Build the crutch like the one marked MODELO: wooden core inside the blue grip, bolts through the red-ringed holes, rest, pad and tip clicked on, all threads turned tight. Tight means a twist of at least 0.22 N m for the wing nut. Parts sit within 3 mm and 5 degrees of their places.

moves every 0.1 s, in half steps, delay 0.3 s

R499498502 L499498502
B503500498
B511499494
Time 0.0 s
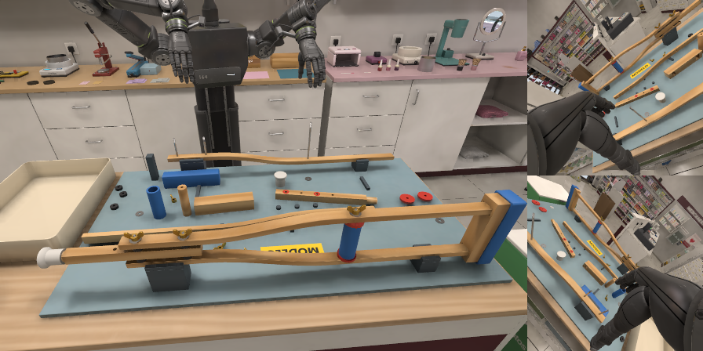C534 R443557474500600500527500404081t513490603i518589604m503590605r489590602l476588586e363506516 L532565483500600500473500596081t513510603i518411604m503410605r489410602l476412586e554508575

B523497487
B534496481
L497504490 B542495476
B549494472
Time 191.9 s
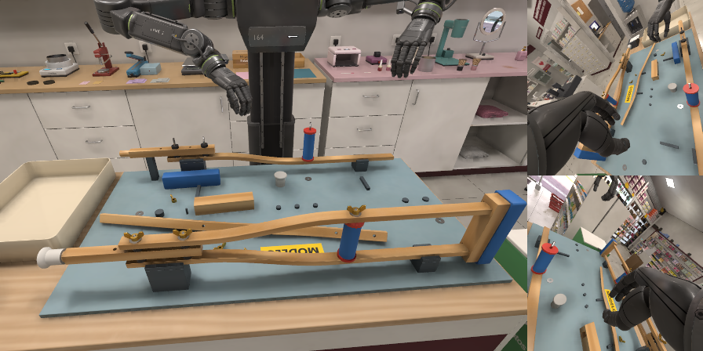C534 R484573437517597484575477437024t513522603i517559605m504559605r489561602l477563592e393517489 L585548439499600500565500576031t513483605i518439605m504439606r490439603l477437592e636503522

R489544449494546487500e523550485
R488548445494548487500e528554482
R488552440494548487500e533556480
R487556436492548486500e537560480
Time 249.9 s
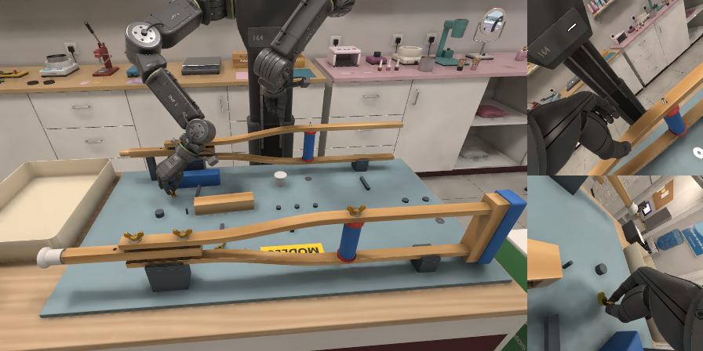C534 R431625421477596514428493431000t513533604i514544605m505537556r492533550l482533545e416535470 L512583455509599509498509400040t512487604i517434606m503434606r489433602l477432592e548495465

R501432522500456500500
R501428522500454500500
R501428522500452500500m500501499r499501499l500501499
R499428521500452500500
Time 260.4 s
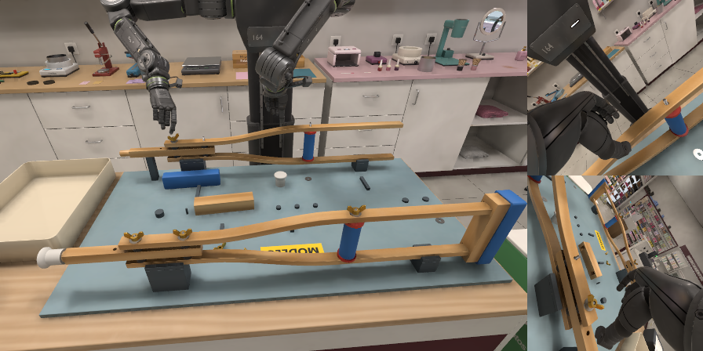C534 R428590448486596475558487419039t513502600i512571596m505536562r492534555l482533550e380516530 L512583454508599509506509401040t512487604i517434606m503434606r489433602l477432592e551496465

Rt500503500i500497500 L508494496493452502500e578518501
Rt500501499i500496499 L506494496493452502500e575518504
Rt501512497i502487496m500500498r500500498l500501499 L506494494493452502500e573524505
Rt500501500i500500501m500500501r500500501l500500501 L507494492494452504500e571522509
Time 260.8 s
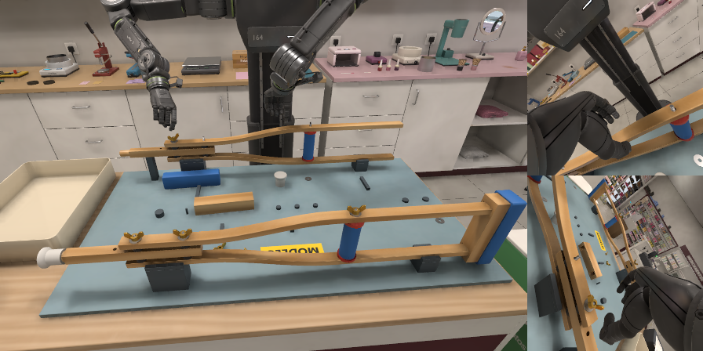C534 R428590448486596475558487419022t514515591i514564591m505536562r492534555l482533550e380516530 L513582453505600506531505405040t513487604i517434606m503434606r489433602l477432592e564497464

Rt501507498i501493498m500500499r500500499l500500499 L508494490494452504500e570522513
Rt500495501i499506502m500500501r500500501l500500501 L509494488495452502500e562528512
L509494486496452501500e560526516
Re500496494 L508496484497452501500e554530515
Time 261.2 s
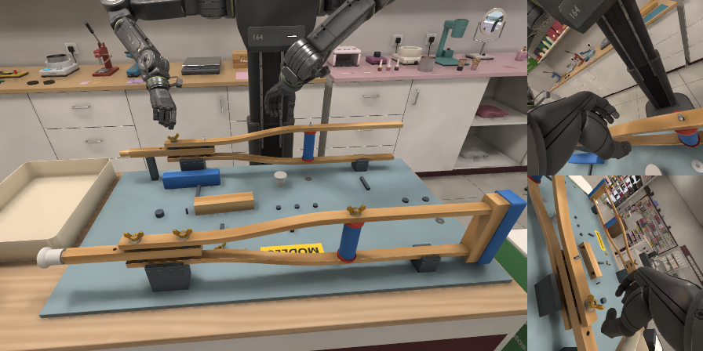C534 R428590448486596475558487419011t514522589i515555590m506536561r492534555l482533549e380516530 L514581452503600503556501417040t513487604i517434606m503434606r489433602l477432592e577500464

L509496482497452501500e546520515
Ri500501500 L510496478497452501500
R504498499 L511496476497452501500
R519498488500496500500 L509496476499452502500e528500512
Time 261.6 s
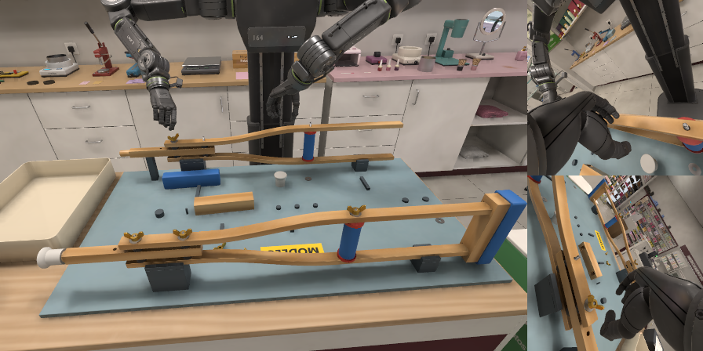C534 R428590448486596475558487419018t514518590i514561591m505536562r492534556l482533550e380516530 L515581449501600501577500437040t513487604i517434606m503434606r489433602l477432592e587504467

R541498470500492500500 L509496476500452500500e524500511
R568498448502486501500 L512498472500452500500e518496509
R589498430504482501500 L515498471500452500500e516482510
R603498421504478501500 L517498470499450502500
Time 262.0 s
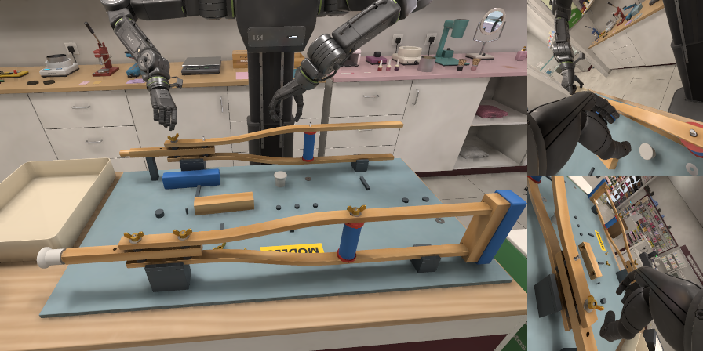C534 R428590447486596475558487420019t514517590i514562592m505536562r492534556l482533550e380516529 L516580445500600500592500461040t513487604i517434606m503434606r489433602l477432592e593505469

R610498414504476501500 L520496469499450502500
R614498414504476501500 L524496470498452499500
R616496417504474501500 L527496472498452499500e509474510
R623496426506470502500 L530498470498452499500
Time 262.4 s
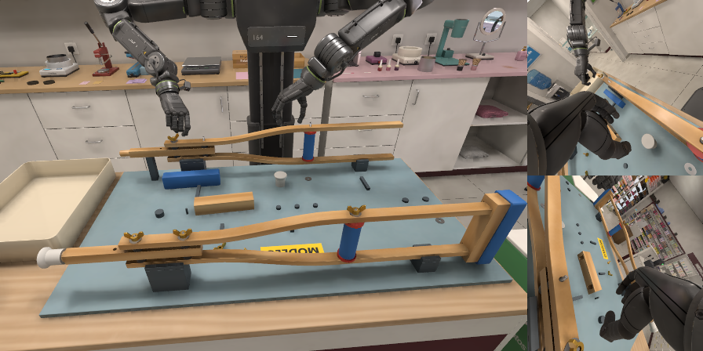C534 R441590437488596476566489425019t514517590i514562592m505536562r492534556l482533550e383517511 L518580440500600501599500489040t513487604i517434606m503434606r489433602l477432592e596503471

R625496437506462502500e595468373 L533498467500452500500
R626496459508456503500e601460388 L536498464500452500500e502476507
R618494475508454503500e596466407 L538498465500452500500e504480508
R615494489508452503500e585490429 L542498466500452500500e502478507
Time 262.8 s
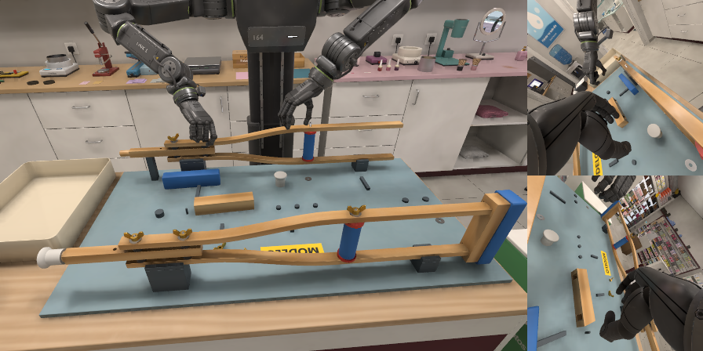C534 R461591422491597477576492436019t514517590i514562592m505536562r492534556l482533550e394516488 L522580434500600500598500518040t513487604i517434606m503434606r489433602l477432592e598498472

R611496498508452503500e581508440 L544496467500452500500e496474505
R607498509510452502500 L546498466500452500500e489472502
R605500517510450502500 L549500465498450499500e487474502
R600512530510450502500 L555502465500450500500e499488504
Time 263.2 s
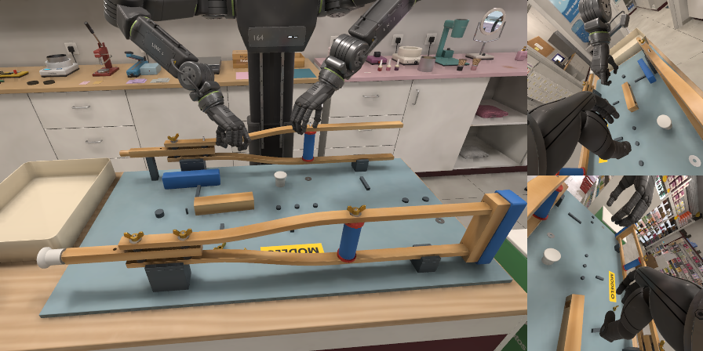C534 R481590415495598481591497458019t514517590i514562592m505536562r492534556l482533550e409511471 L528580427500600501589500545040t513487604i517434606m503434606r489433602l477432592e598493474

R595526543510450502500 L562502465500450500500e526512511
R586552555508452501500 L569504468500452500500e550542516
R581574564508452501500 L577506469498452499500e564558523
R580592567508452501500 L586508469498450499500e566564528
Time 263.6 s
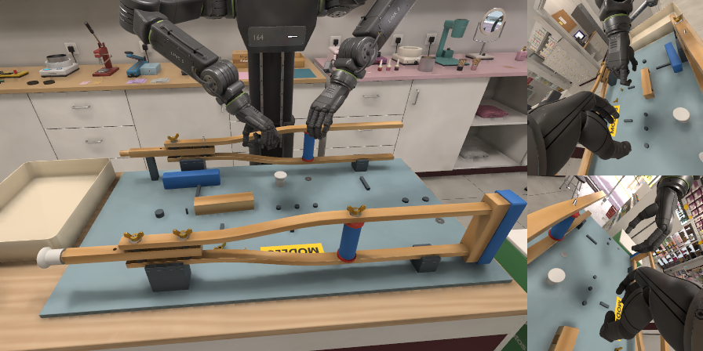C534 R499591417498599486599500485019t514517590i514562592m505536562r492534556l482533550e422515463 L536580421500600501573500568040t513487604i517434606m503434606r489433602l477432592e597488475

R577598570510452502500 L592510470498450499500e561566531
R575600570509452503500 L598510472500450500500e558572534
R575600570508454503500 L604512472500452500500e548560532
R572596567508456503500 L610512472500452500500
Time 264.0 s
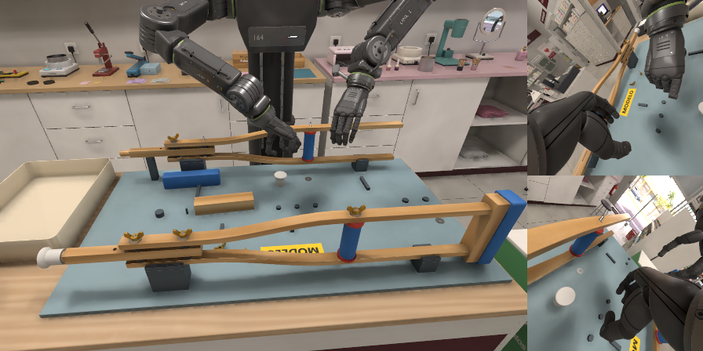C534 R514602426500600491599501514019t514517590i514562592m505536562r492534556l482533550e433526459 L549581415500600501551500586040t513487604i517434606m503434606r489433602l477432592e607496479

R567588563508460501500 L612512473498452499500
R554570551506466500500 L612512473498452499500
R539552540504474501500 L614514473499452497500
R521530525502484501500 L612512473501452498500
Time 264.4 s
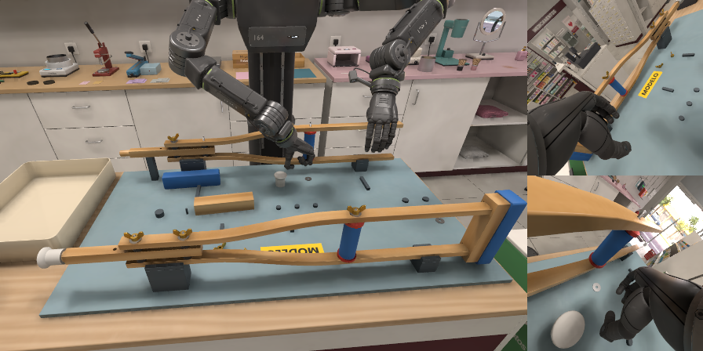C534 R527619438500600497591501541019t514517590i514562592m505536562r492534556l482533550e450541460 L566583409499600501524499597040t513487604i517434606m503434606r489433602l477432592e616506484

L612512473501450498500e499512497
L612512473498450499500e496510494
L611512475498452499500
L607512475499454497500
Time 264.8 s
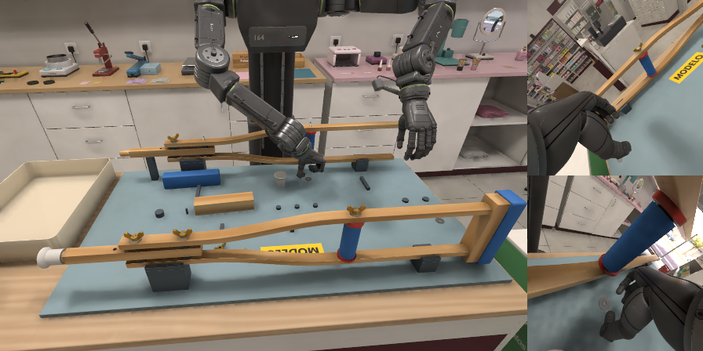C534 R535630445500600500583500556019t514517590i514562592m505536562r492534556l482533550e463550464 L586586404499600500495500600040t513487604i517434606m503434606r489433602l477432592e619510487

L597510478501458498500
L579508482501466498500
L556506486498474499500
L531502492
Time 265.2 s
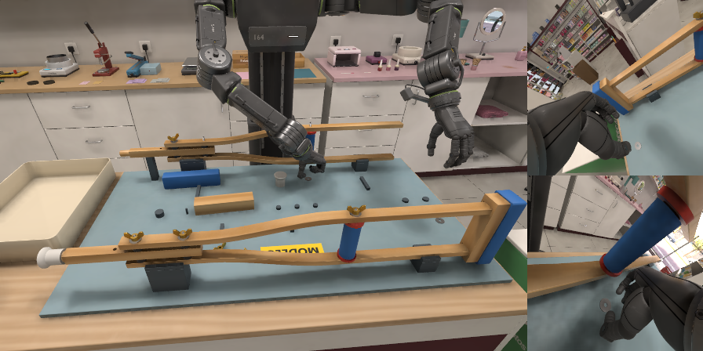C534 R535630445500600501582500557019t514517590i514562592m505536562r492534556l482533550e464550465 L605588399499600500467499594040t513487604i517434606m503434606r489433602l477432592e619512487

hold
L502496501501498498500
hold
hold
